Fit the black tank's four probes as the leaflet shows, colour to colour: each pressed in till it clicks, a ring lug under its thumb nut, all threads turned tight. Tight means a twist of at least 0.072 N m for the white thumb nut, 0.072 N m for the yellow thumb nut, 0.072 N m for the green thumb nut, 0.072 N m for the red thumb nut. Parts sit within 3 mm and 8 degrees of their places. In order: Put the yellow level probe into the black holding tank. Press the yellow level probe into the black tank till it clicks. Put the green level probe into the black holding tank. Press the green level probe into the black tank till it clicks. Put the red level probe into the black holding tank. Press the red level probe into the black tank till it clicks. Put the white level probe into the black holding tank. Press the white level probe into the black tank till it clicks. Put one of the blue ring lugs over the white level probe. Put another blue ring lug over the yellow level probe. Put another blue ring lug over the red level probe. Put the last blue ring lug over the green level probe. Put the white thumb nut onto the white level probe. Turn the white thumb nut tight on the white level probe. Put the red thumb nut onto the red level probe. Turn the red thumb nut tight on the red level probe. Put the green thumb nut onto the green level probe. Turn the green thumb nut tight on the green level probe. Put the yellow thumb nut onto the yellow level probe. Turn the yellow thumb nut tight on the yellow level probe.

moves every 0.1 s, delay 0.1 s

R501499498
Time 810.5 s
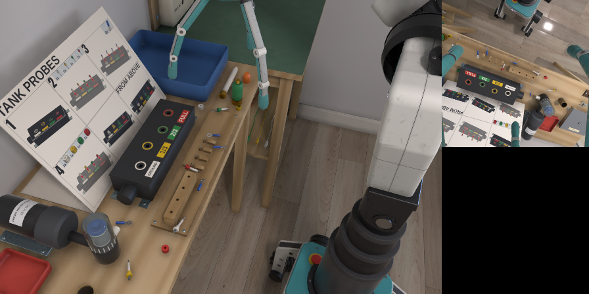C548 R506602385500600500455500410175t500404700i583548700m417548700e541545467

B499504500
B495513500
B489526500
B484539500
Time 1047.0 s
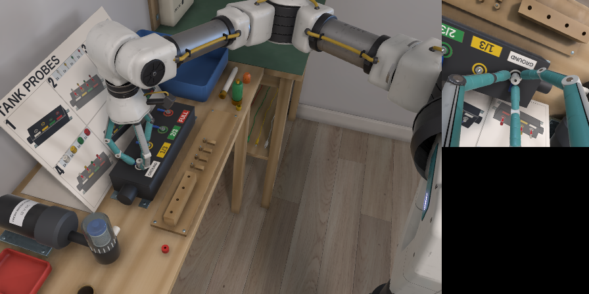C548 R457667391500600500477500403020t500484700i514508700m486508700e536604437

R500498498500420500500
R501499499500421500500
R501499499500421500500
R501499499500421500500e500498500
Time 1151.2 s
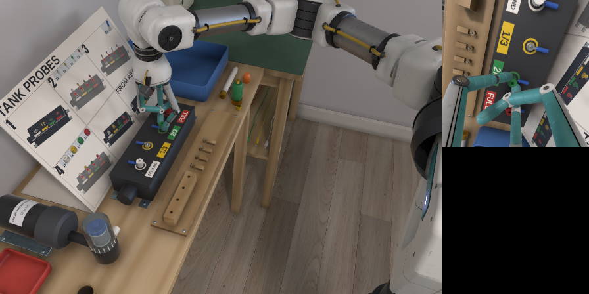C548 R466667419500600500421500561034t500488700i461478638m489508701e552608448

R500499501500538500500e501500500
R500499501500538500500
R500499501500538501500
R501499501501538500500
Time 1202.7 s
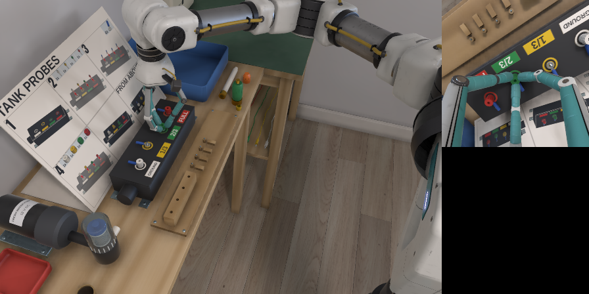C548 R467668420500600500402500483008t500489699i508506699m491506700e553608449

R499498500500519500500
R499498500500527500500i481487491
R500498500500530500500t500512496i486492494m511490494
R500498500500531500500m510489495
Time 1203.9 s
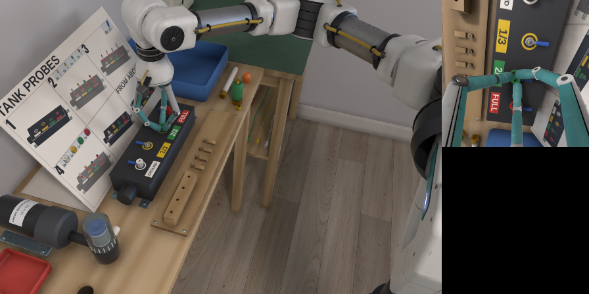C548 R467668420500600500428500569008t500490699i511500699m494508699e553609449

Ri474501491m511478492
Rt501516494i473503491
Rt501516494m510476491
Rt501516494i473504491m510475491
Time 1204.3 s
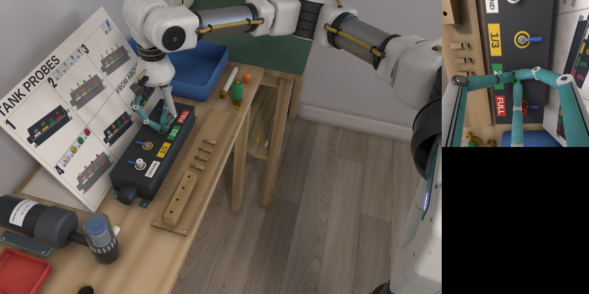C548 R467668420500600500435500576008t500490699i511500699m494508699e554609449

hold
Rt500508497i488499496m507490496
Rt500501500i500499500m501500500
Rt500499500i501500500m499501500
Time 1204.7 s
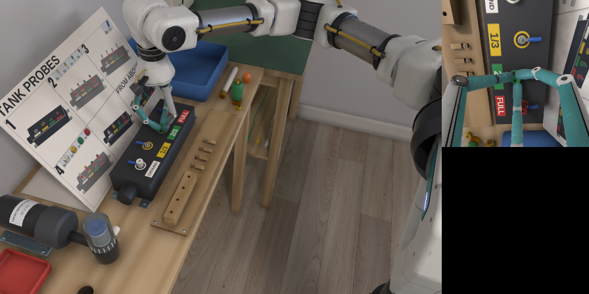C548 R467668420500600500436500576010t500489699i512499699m494509699e554609449

Rt500499500i501502500m498501500
Rt500499500i500503500m497501500
Rt500498500i501503500m497501500
Rt500498499
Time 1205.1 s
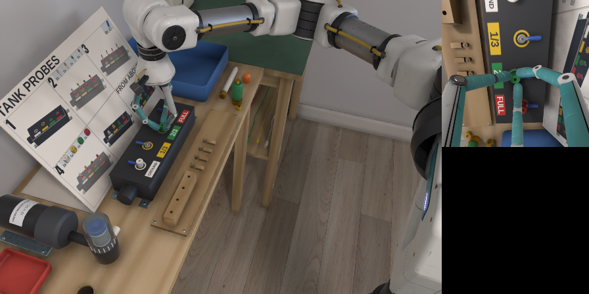C548 R467667421500600500436500577015t500486699i514501699m491510699e554609449

Ri501502499
Rt500500499
Rt500501500i500501500m499500500
R501499498500490500500t500500501i500503501m498499500
R500498497500471500500t500499501i499504501m497499500e499497500
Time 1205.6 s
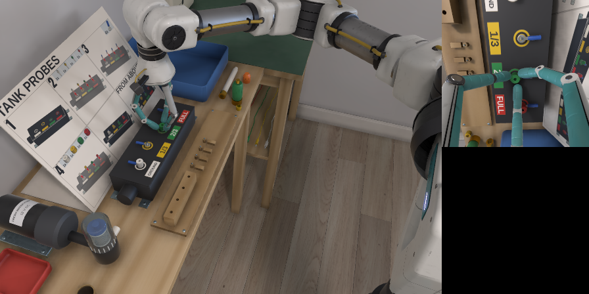C548 R467667421500600500434500575017t500485699i515504699m489510699e554609449

R500498497500454500500m497498501
R500498497501443500500i500502500
R500498498501439500500t500499500
R500498498500438500500i500501500e500497500
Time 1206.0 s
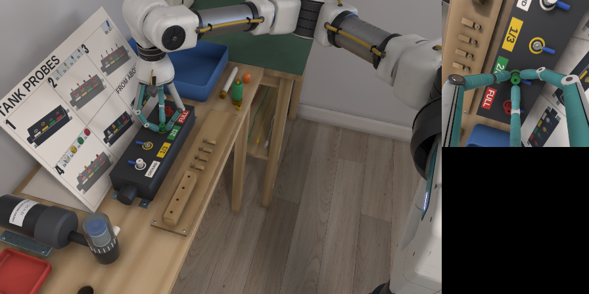C548 R467667420500600500404500528019t500484699i515507699m486508700e553608449

R501499499500448500500
R501499499500467500500
hold
hold
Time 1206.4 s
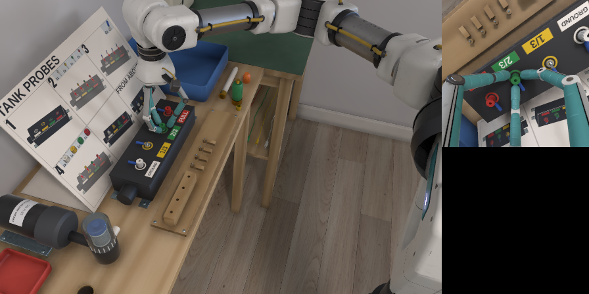C548 R467667420500600500401500483020t500484699i514508699m486508700e554607449

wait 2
Rt500502500i498499500m503498499
Rt500504500i496498500m505497499
Rt500504500i496498500
Rt500504500i496498500m504498500
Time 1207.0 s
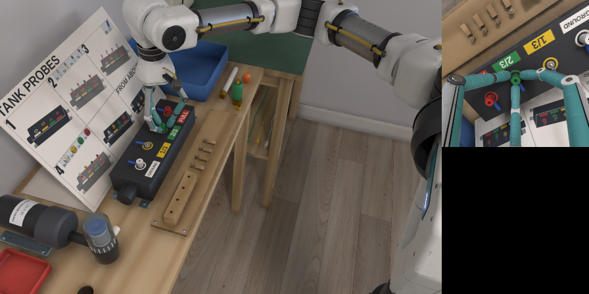C548 R467667420500600500402500483014t500486699i512506699m489507699e554607449

Rt500504500i500501500m499500500
Rt500501500
Rt500505498i492495497m508495497
Rt500510495i484490493m517490493
R500499499500501500500t500516493i478487490m522487490
R499499499500509500500i479489491m520488491
R499499500500519500500
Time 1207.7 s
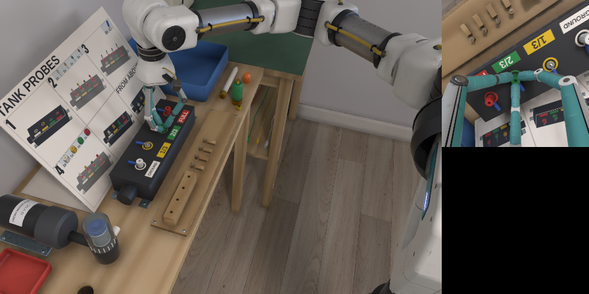C548 R467668420500600500401500483009t500490698i510504699m491506699e554607449

R499498500500527500500t500514495i479492492m519487491
R499498500500530500500
R499498500501531500500i477494491m517486491
R500499499501531500500m515485492
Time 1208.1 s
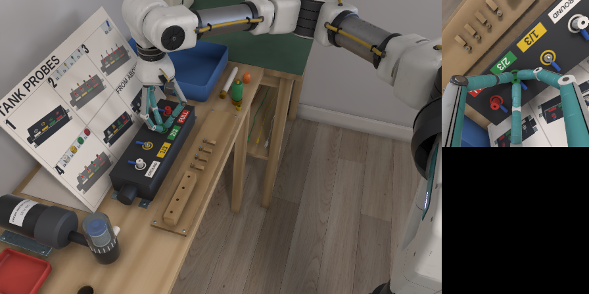C548 R467668420500600500401500511009t500489698i511504699m493507698e553608449

R500498499500531500500e500499500
R500498499500531500500i476495491m513484493
R500498499500532500500
R500498498500532500500i474497491
